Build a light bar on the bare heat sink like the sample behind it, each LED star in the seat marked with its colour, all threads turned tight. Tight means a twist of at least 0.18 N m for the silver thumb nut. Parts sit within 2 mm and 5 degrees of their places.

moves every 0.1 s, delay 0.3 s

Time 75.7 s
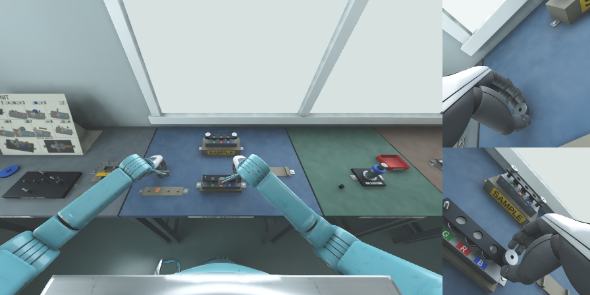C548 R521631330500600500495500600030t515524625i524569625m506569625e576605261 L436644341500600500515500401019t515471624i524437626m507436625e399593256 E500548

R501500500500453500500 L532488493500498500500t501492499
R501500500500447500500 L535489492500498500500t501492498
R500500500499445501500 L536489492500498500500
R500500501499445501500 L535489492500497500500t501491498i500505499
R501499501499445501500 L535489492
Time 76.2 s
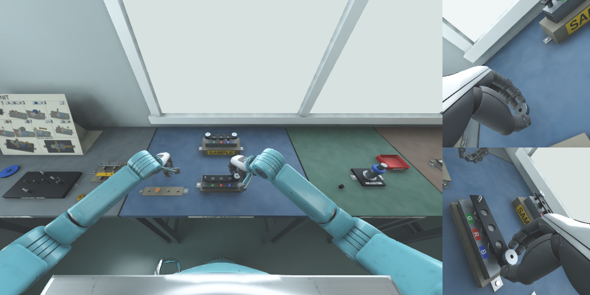C548 R521631329501600500442500582030t515524625i524569625m506569625e587601264 L448637339500600500517500402019t515471624i524437625m507437625e403595258 E500548

R500499501499445501500 L535489492500498500500
R499499500500445501500 L534489492500498500500m499505498
R499499500500445501500 L535489492500498500500e526503512
R499500500500445500500 L535489492500498500500t501490497
R499500500500445500500 L533490492499498500500
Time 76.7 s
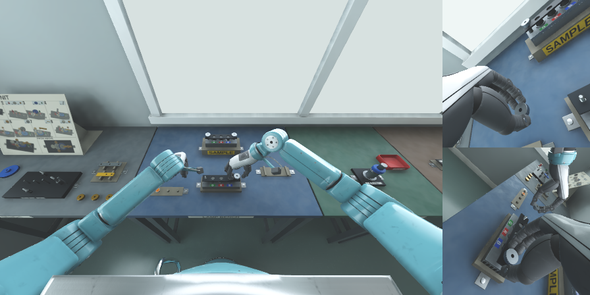C548 R521631329500600500400500495030t515524625i524569625m506569625e592587279 L467631334500600500522500402019t515471624i524437626m507437625e416600263 E500548

R500500500500445500500 L530492493499498500500
R500500500500445500500e449472521 L523498495500498500500m500505498
R500500500501445499500 L516503496
R500500500501445499500e453474509 L508504498
R500500500500447499500
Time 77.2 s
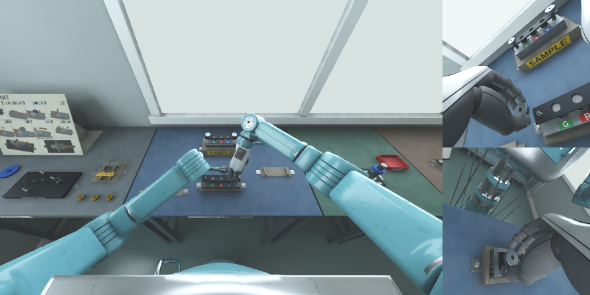C548 R520631329499600500461499408030t515524625i524569625m506569625e565572297 L485626330500600500526500403018t516471624i524437626m506437625e433602268 E500548

R500501501500459499500e474487500 L500500500
R500503500500474500500
R501502500501487500500
R500501500
R500500500500500500500
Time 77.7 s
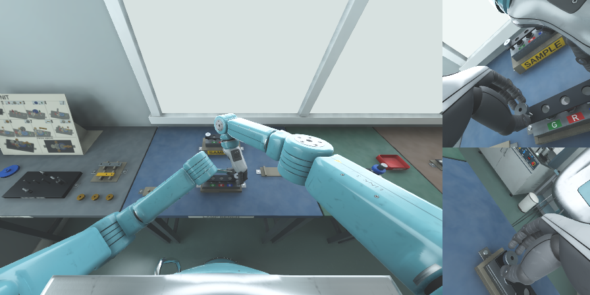C548 R521631329500600500536500407030t515524625i524569625m506569625e549564299 L487627330500600500526500404018t516471624i524437626m506437625e435602268 E500548

hold
hold
L500503499
L500506499i498506498
L500506499
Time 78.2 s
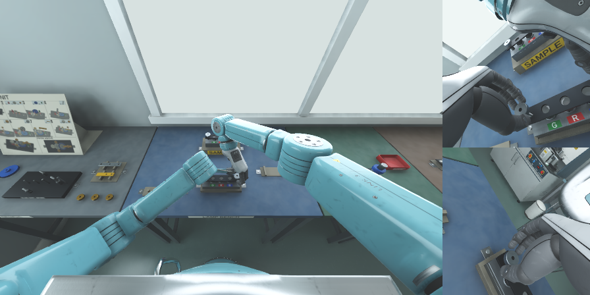C548 R521631329500600500543500410030t515524625i524569625m506569625e549563299 L487627330500600500526500403018t516471624i524437626m506437625e435602268 E500548

L501505500
hold
hold
hold
R499500500t500506500i499496500m501495500 L500501500t501485496i499508498m500507498
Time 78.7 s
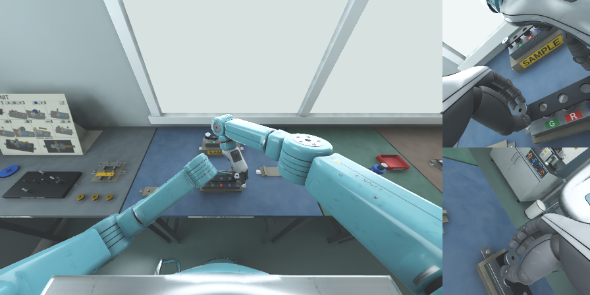C548 R521631329500600500543500410030t515524625i524569625m506569625e549563299 L487629329500600500526500404018t515471624i523437625m506437625e435603267 E500548

L500503500t501482495i499509497m500508497
R499500500t500506500i500496500m500495500 L500504500m500509497
R499500500t500504499i500499500m500499499 L499504500t501484495m500508497
Rt501514495i499495498m499494497 L500502500500501500500t502485496i499507498
R499500500500501500500t502525491i498490497m499489495 Lt502486496m500507497
R500500500500502500500t503528489i498487496m499486494 L500501500500501500500t502487497i499506498m500506498
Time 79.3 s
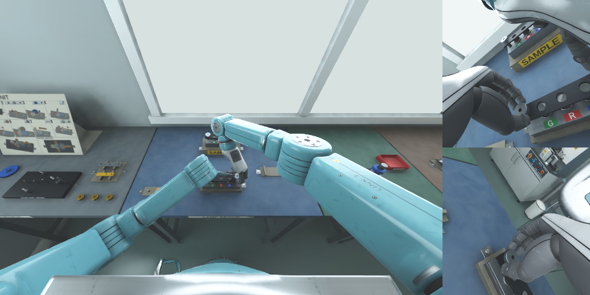C548 R520631329500600500543500410022t515528625i524565625m506565626e548563299 L487631329500600500526500403017t515471624i524438625m506438625e434603267 E500548

R500499499500502500500t503531487i498485495m499484493 L500501500500502500500t501488497
R500499499500503500500t502526490i499488496m500487495 L500501499500504500500t501489497i499505498m500505498
R500499500500505500500t502526489 L500501499500505500500
R500499500500509500500t502527489 L500501499500508500500
R500499500500515500500t502523491i498490497m500489495 L500501500500515500500t501487497m500506498
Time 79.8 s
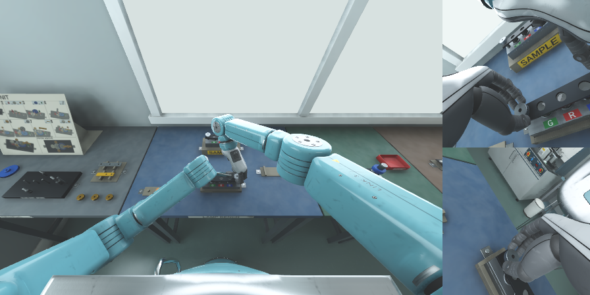C548 R520631329500600500540500409017t516531624i523564625m505563624e548563299 L487631329500600500524500403018t515471624i524438625m506438625e434603267 E500548

R500500500500531500500t501520493i498492498m500490496e518499503 L500501500500531500500t501486496i498507498m500507497e468489504
R500500500500546500500t501517494i498493498m500492497 L500501500500547500500t501485496
R500500500500553500500t500515495i499494498m500493497 L500501500500554500500
R500500500500555501500t500514496m499494497 L500501499499556500500t502484495i499508498
R500499500500556501500t500513496i499494498 L500501499499556500500m499508497
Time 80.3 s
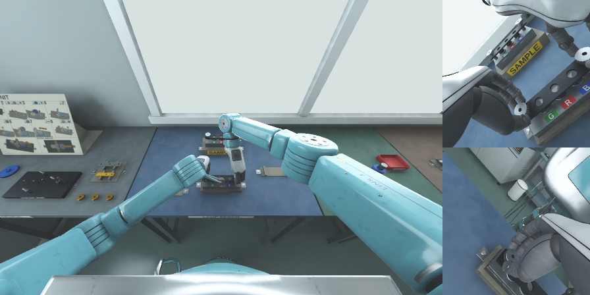C548 R520631329501600500505500400018t516531624i524564625m506564625e552564300 L487631330500600500488500401018t515471624i524438625m507438625e426601267 E500548

R500499500500556500500t500516495i498493498m499493497 L499501500499556499500
R499499500500554500500t501519493i498492497m500491496e554512479 L499501500500555499500
R499499500500553501500t501523492i498490497m500489496 L499501500500553499500t501485496
R499500500500553501500t502524491m500489495 L500501500500553500500t501486497i498507498m500507498
R499499499500553501500t502527490i498487496m500487495e533511475 L500501500500554500500
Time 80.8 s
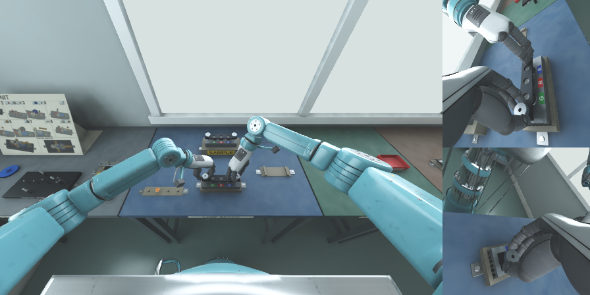C548 R520631329501600501413501451018t515531624i523564625m506564625e586572293 L487631329499600500406499467017t516471624i524438625m506438625e408584279 E500548

R498499499500552501500t502526490e520525469 L500501500499554500500t501487497m500506498
R498499500500552501500t502524491i498488496e504538465 L500501500499554500500t500489497i499506498m500505498
R499500500500554501500t502523492i499490497m499489496 L500501500500554500500t500491498i500505499m500504499
R500500501500556500500t501521493i499491497m499490496e484533475 L500501500500555500500t499493498i500504499m500503499
R500500501500556500500t501518494i499492498m499491497 L500501500500556500500
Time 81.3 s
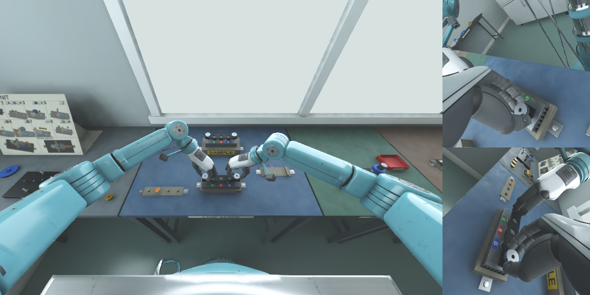C548 R520631329501600500410501544018t515531624i523563625m507563625e600583278 L487631329500600500419500559018t516471625i523438625m506438625e425576293 E500548

R500500501500556500500t501516495i499493498m500492497 L500500500500556501500t499494498i499503499m500502499
R500499501500556500500t501515495 L500500500500556501500e550480505
R500500501500556499500t501514496i499494498m500493497 L500500501500556501500t500491498i499504499m500504499e539481503
R500499500501540499500 L500500501500540501500t500487496i499506498m500505498
R500499500501518499500 L500500501500518501500t501482495i499508498m500507497
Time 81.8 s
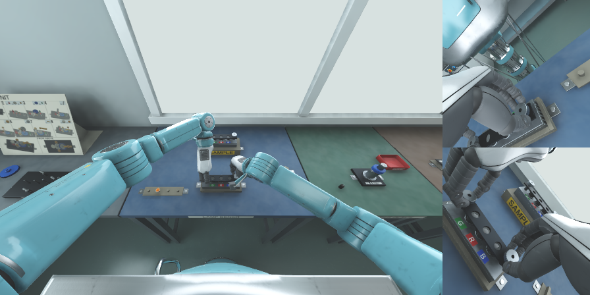C548 R520631329499600500480500598018t515531624i524564625m506564625e590596269 L487631329501600500497500600019t516472624i524438625m506438625e448568299 E500548

Rt501515495 Lt501483496
Rt501516495 Lt501484496
Rt501514496 Lt501486497i499507498
R500499501500498500500t500506498i499497499m500497499 L500500500500498500500t500494498i499503499m500503499
R500499501500496500500t500499500i500501500m500501500 L500500500500496500500t500500499i500499500m500499500
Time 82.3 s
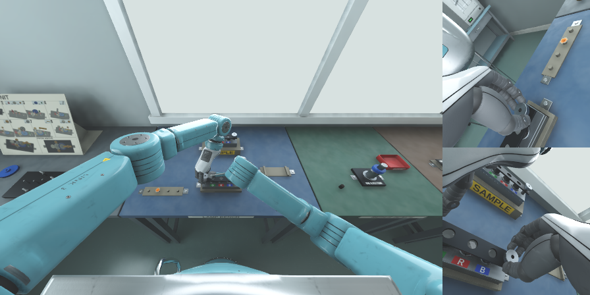C548 R520631329500600500526500597018t515530624i524563625m506563625e574602268 L487631329500600500542500591017t515471624i524438625m506438625e459563300 E500548

R500499500500491500500t500499500 L500500500500491500500t500501500
R501498500500484500500t500499500i500502500m500502500 L500499500500485500500t500501500i500498500m500498500
R501498501499471500500t500499500i500503500m500502500 L500498500500472500500t501502500i500498500m500498500
R500499501499458500500t500497500i500503500m500503500e540483506 L501499500500458500500t501503500i500496500m500497500
R500500500500450500500i500501500 L500500500500449499500m500497500e454508501
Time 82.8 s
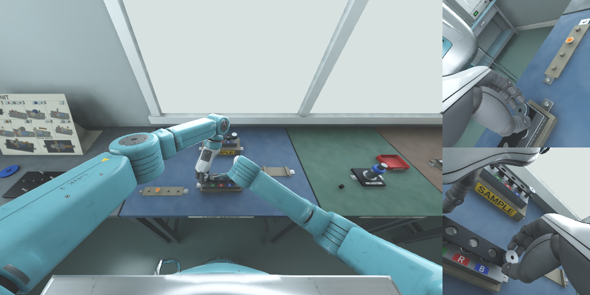C548 R520631329500600500516500599022t515528624i524565625m506565625e576602268 L487631329500600500533500594021t515473624i524437626m506436625e458563300 E500548

R500500499500448500500 L500500500500447499500t500501500i500496500
R500500499499447500500t500499500m500501500 L499500499500447500500m500498500
R500500500499447501500i500501500m500501500 L500500499500447500500
R501500501499448501500 L500500500500447499500e445512481
R501500501499448501500i500502501 L500500500500447499500
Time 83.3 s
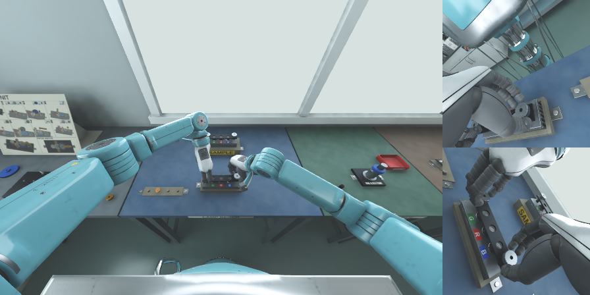C548 R520631329501600500439501580027t515525624i524567625m506568625e595593271 L487631329500600500454500589028t516475624i524432626m506433625e441567300 E500548

R500499501500448501500 L499501499500448499500
R499499500500449501500 L500500499500449499500
R499500500499450500500 L501500499500450499500e472512476
R499500500500450500500 L502500498500451499500e486528470
R499500500500449500500 L501500499500449499500e498537468
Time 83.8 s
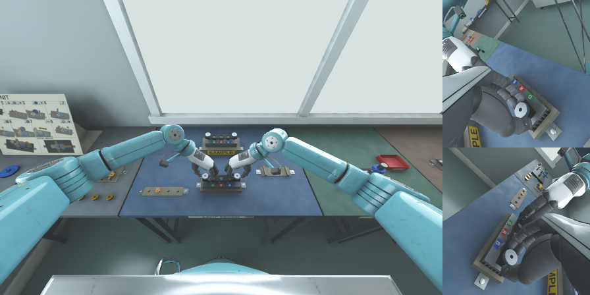C548 R521631330501600500400501496029t515525624i524569626m506568625e597580283 L487631329499600500401499512029t515475624i524431626m506432625e413573290 E500548

R500499500500448500500 L499500501500447500500
R500500500500447500500 L500500501500447500500
R500500500500447500500 L500500501501447500500
R500500500501448499500 L500500500501447501500
R500500500501448499500e455481504 L500500500500446501500
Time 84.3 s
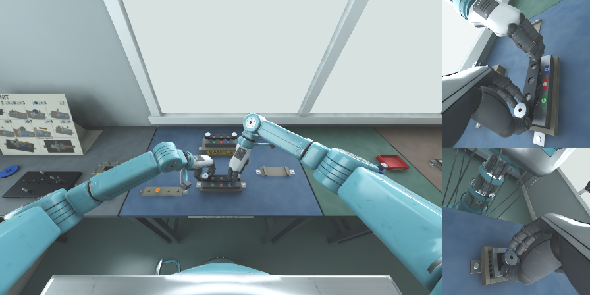C548 R520630329499600500453500412029t515525624i524569626m506568625e569570298 L487630329500600499439500421029t515475624i524431626m506431625e409588274 E500548

R500502500501454499500e466482502 L501501500500453501500
R501502501500467499500 L501503499500467501500
R501503500500481500500 L501503499500481501500
R500502500
hold
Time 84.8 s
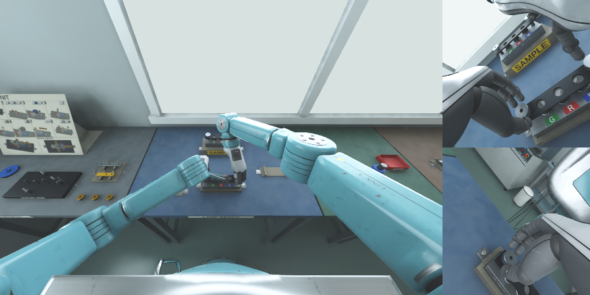C548 R520631329500600500530500404029t515525624i524569626m506568625e551563300 L487631330501600500515500401029t515475624i524431626m506431625e426599271 E500548

hold
hold
Rt500505500i500494500m500495500 Lt500495500i499506500m500505500
R499500500500502500500 L500500500500502500500
R499500500500504500500t500505500m500495500 L500500500500504500500t500495500m500505500
R499500500500505500500t500505499i499497499m500498499 L500500500500505500500t500496499i500502499m500501499
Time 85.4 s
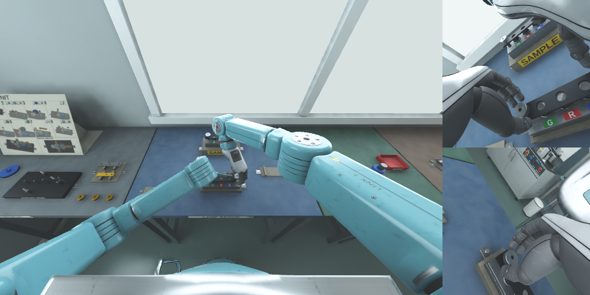C548 R520631329500600500540500408029t515525624i524569626m506568625e548563299 L487631329500600500526500403029t515475624i524431626m506432625e431600271 E500548

R500500500500508500500t501515495i498492497m500495497 L500500500500508500500t501484495i499507497m500506497
R500500500500515500500t502524492i498488496m500490496 L500500500500515500500t502474491i498512496m500511495
R500500500500531500500t503522492m500490496 L500500500500531500500t502473489i498514495m500513494
R500500500500546500500t503523492i498487496m499489496 L500500501500546500500t502472488i498514495m499513494
R500500500500553500500t503520493i498488496m499490496e552510500 L500500500499554500500t502473489m499512495
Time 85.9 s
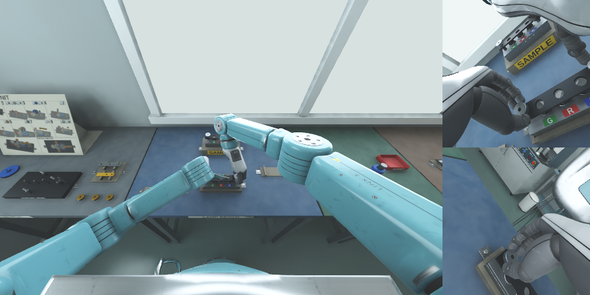C548 R520631329500600500526500403018t514531624i524563625m506564624e549563300 L487631329500600500511500401017t516469624i523437625m506436624e427599270 E500548

R500500500500554500500t502513496i498492498m500494498 L500500500499555500500t502475490i498512496
R500500500500554500500 L500500500500555499500t502477491m500511496
R500500500500553501500t502512497 L500500500500554499500t501480493i499510497m500509497
R500500500500552501500t501511497i499493498m500496499e553510481 L500500500499552499500t501482494i499509497m500508497e496471525
R500500500500551501500t501509498i499494498m500497499 L500500501499550500500t500484495i499508498m500507498
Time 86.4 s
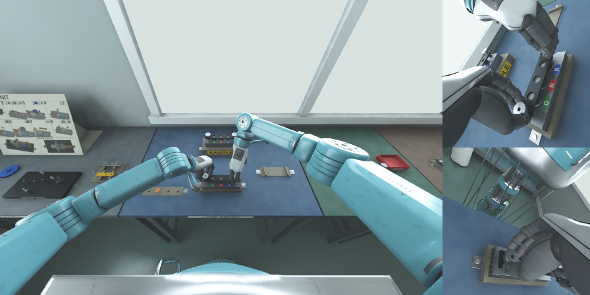C548 R520631329501600500438501421018t515530624i524564626m506563625e575569298 L487631329499600500426500432016t516469624i523437625m506437624e408587275 E500548

R500500501500549500500t501510497 L501499501500550500500t500485495i499507498
R500500500500548500500t501511497i499494498m499496498 L501499500500549499500t500486496m500506498
R499501500499548501500t502512497i499493498m499495498e524512477 L501500500499549499500
R499500499499549502500t502513496e512530470 L501500499499550500500t500487496
R499500499500550501500t502515495i498492498m500494498e500538469 L501500499500552501500
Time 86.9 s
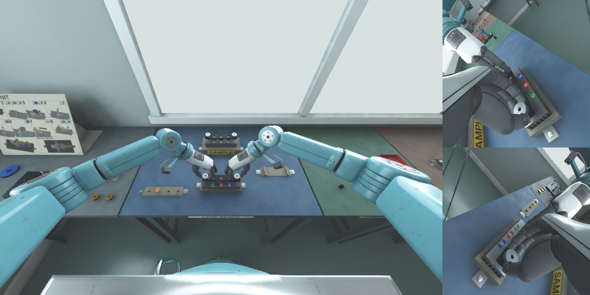C548 R520631330502600501400502493019t515530624i524563625m507563625e595572289 L487631330500600501400499509017t516469624i524437625m506437625e410577286 E500548

R499500500500553500500 L501500499500554501500t500486495
R499500501500555500500 L501499499500555501500t500485495i498507498e558480518
R499500501501556500500t503515496 L501499499500556501500t500484495i498508498
R499500501501556500500 L500499499500556501500t500482494m500507497
R500500501500556499500 L500499499500556501500i499509497e546486501
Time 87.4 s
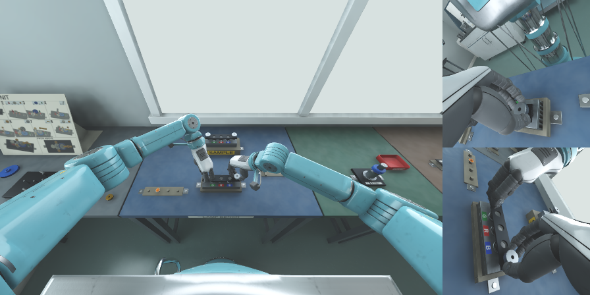C548 R520631329500600499434501575018t514530624i524563625m506563625e600585276 L487631330501600500448500586017t516470624i524437625m506437625e433571297 E500548

R500500500500550499500 L500499499500550501500t500481494i499510497m500509497
R500500500500529499500t503514496i499494498m500496499 L500499499500530501500m500508497
R499500499500510499500
R500500500t502512497m500497499 Lt500482495i498509498
Rt502508498i499496499m500498499 Lt500483495i498508498m500507497
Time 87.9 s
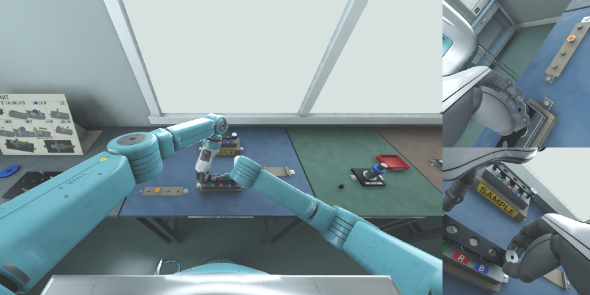C548 R520631329499600501522500598018t515530624i524562625m506562625e580599271 L487631330501600500539499592017t516470624i524437625m506437625e457563300 E500548

Rt501509498 Lt500485496
Lt500487496i499506498m501505498
R500500500499499500500t501504499i500498499m500499499 L501500500500499500500t500494498i500503499m500502499
R500500500499497500500t501500500i500500499m500500501 L501500500500497500500t500500499i501500500m499500500
R500499500500491500500t500499500i500501500m500501500 L500499499500491500500t500501500i500499500m499499500
R500498500500484500500t500498500i500502500m500502500 L500498499500484500500t500502500i499498500m500499500
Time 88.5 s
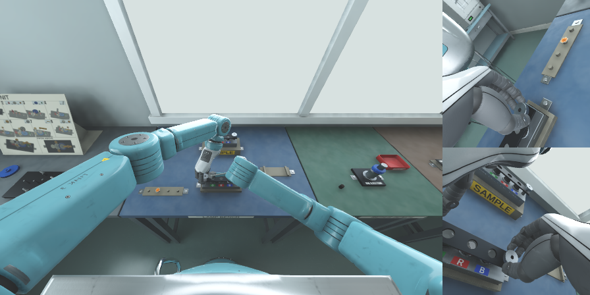C548 R520631329500600500525500597019t515529624i524563626m506563625e577600271 L487631329500600500542500591018t515470624i524437625m506437625e458563300 E500548

R500498500500471500500t500498499i500502500m500503499 L500498499500472500500t500502500i499498500m500498500
R500499500500458500500t500497500i500503500m500504500e539482504 L500499500500458500500t500503500i500496500m500496500
R500500500500450500500 L500500500500450500500t500503500m500497500
R500500500499448500500t500499500i500503500 L500500500500447500500t500502500i500497500e448511496
R500500499499447501500 L499500500500447499500
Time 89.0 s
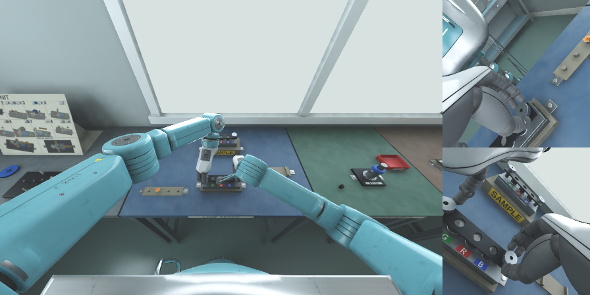C548 R520631329501600500483500598025t515526624i524566625m506566625e588595272 L487631329500600501500499600024t515474624i524434626m505434625e451565300 E500548

R500499500499447501500m500501500 L499500500500447499500m501499500
R500499501500449501500 L500501500500448499500
R500500501500450501500 L500501500500449499500e451509479
R500500501499450501500 L500500499500449499500
R500499500499450501500 L499500499500450499500
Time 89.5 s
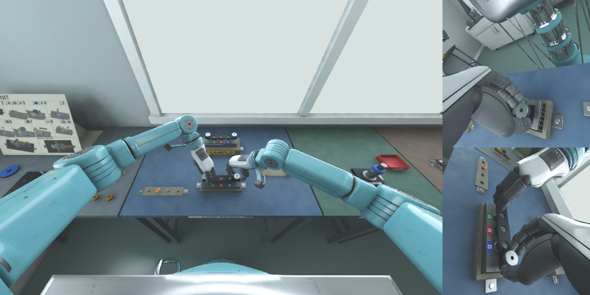C548 R520631329501600500409501542029t515525624i524569625m506569625e601581279 L487631329499600501418499557029t515475624i524431626m506432625e423572294 E500548

R499499500500450501500 L500501499500450499500e471511477
R499500500500450500500 L501500498500450499500e485526471
R499500499500449500500 L501500499500449499500e498537468
R500499499500448500500 L500500501500448500500
R500500500500448499500 L500500501500447500500
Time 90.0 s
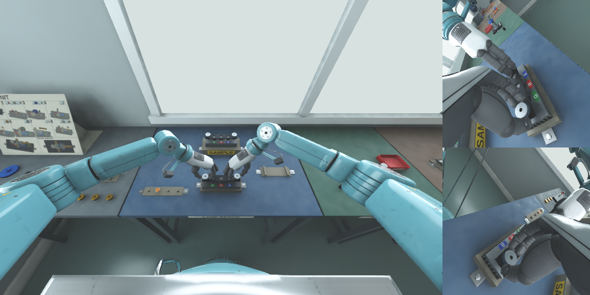C548 R520631329500600500407500462029t515525624i524569625m506569625e591575289 L487631329499600500403499477029t515476624i524431626m506431625e407574285 E500548

R500500501501448499500 L500500501500447500500
R500500500501447499500 L500500500500446500500
R500500500501447499500e452483503 L500500500500446501500
R500501500500453499500 L501501500500453501500
R501503501500466499500 L501503499500466501500
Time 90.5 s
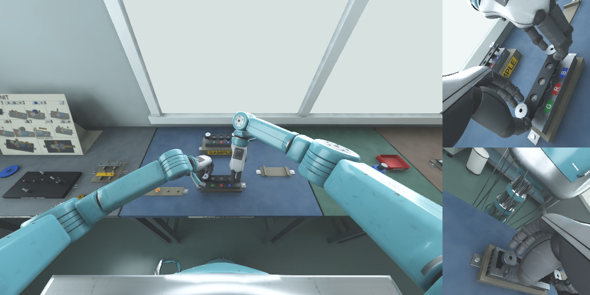C548 R520631329499600500487500401029t515525624i524569625m506569625e559566299 L487630329501600500472500404029t515476624i524431626m506431625e416594272 E500548

R500503500500480500500 L501504499500479501500
R500501501501491500500
R500501501 L500501499500498501500
hold
hold
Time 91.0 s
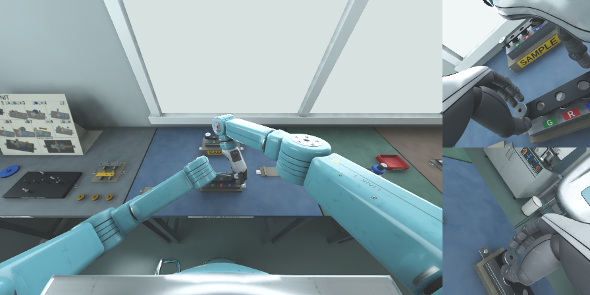C548 R520631329500600500540500408029t515525624i524569625m506569625e548563299 L487631329501600500526500403029t515476624i524431626m506431625e431600270 E500548

R500500499500501500500t500504500i500496500m500496500 L500500500500501500500t500495500i500506500m500505500
R500500499500502500500 L500500500500502500500
R500500500500504500500i500496500m500496500 L500500500500504500500m500505500
R500500500500505500500t500499500i500501500m501500500 L500500500500505500500t500501500m500500499
R500500500500509500500t501508498i499497499m500497499 L500500500500508500500t501488497i499507498m500505498
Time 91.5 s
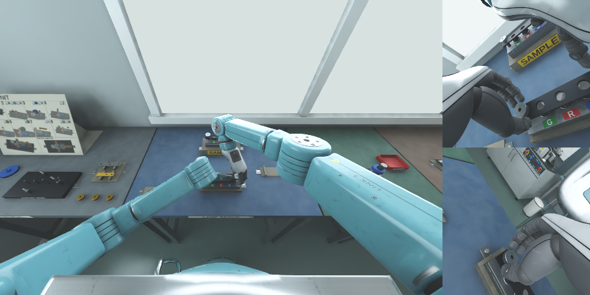C548 R520631329500600500539500408026t515527624i524567625m506567625e548563299 L487631329500600501525500403025t515474624i524434626m506433625e431600270 E500548

R500500500500515500500t502522493i498490497m500491496 L500500500499515500500t503476491i498513495m499510495
R501501500500530500500t504532487i498484495m499486494e519502503 L500500500499531500500t503470488i498516494m499514494
R500501500500546500500m499486494 L500500500500546500500t503473490i498515495m499512495
R500500500500553500500t504532486i498482494m499485494 L500500500500554500500t502474490i498515495m500512495
R500500500500555501500t504533485i497482493m499484493 L500500500500556500500t502475491i497514495m500511496
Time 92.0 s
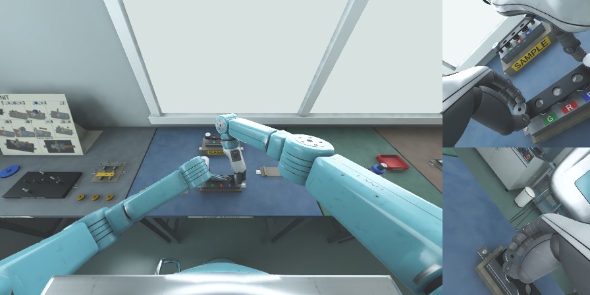C548 R520632329500600500512500401017t515531623i524564625m506563624e552564300 L487631329500600500497500400016t516469623i524437625m506437624e423598271 E500548

R500500500500554501500t504530487i497483494m500486494e560514488 L500500500500555499500t501478492i498512496m500510497
R500500500500553501500t503526489i497487495m500489495 L500500500499553499500t501483495i498509497m500507498
R500500500500552500500t503521493i497490497m500492497 L500500500499551499500t501486496i499508498m500506498e495470525
R500500500500551501500t502513496i498493498m500496498 L500500500500551499500t500490497i499506498m501504498
R500500500500551501500t502511497i498495499m500497499 L500500500500551500500t500491498i499505499m501503499
